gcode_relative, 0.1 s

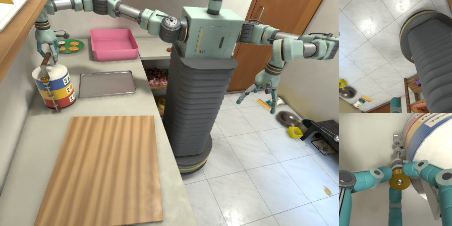R 5 -808 207, 0 -1 -100, 87 -49 0, 21, tips 0 -13 143, 18 8 145, -20 11 146. L 438 113 237, 0 0 -100, 0 -100 0, 142, tips 0 82 147, 71 -41 147, -71 -41 147. Base. Camera 987 -434 732, -70 20 -69, 18 98 10

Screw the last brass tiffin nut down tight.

T1 G91 G1 X-0.5 Y-1.2 Z0.1 A0.1 B-0.1 C10.7 S22.1
T1 M100 (thumb) 0.0 -1.5 0.0
T1 M100 (index) 3.1 1.1 0.7
T1 M100 (middle) -2.9 1.4 0.6
T2 G91 G1 X-0.1 Y0.4 Z0.0
